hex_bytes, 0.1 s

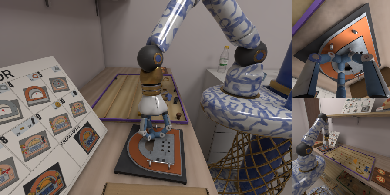R 27 330 398, 6 99 -16, 32 -17 -93, 0, tips 0 -7 132, 6 4 132, -7 4 132. Base. Camera 348, 0 42 91, 100 -1 0

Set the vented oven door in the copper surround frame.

800800800800800800FEE8007798678C085F89B71A86A8D9800800800
